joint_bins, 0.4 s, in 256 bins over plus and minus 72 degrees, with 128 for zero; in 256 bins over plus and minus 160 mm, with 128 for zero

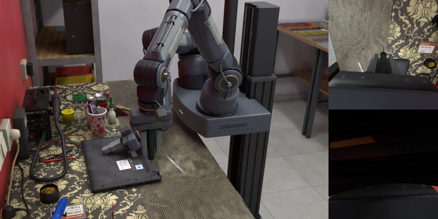R joints -51 90 6 76 -112 69 -38, 499 208 36, 91 -7 -42, 7 100 0, 0. L joints -5 31 -60 88 15 60 37, 396 507 195, 0 0 -100, 100 0 0, 26. Torso joints 498. Base. Camera 588 1452 747, -22 -89 -41, -97 23 1

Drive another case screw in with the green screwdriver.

128 128 128 128 128 128 128 19 128 128 128 128 128 128 128 0 128 128 128 128
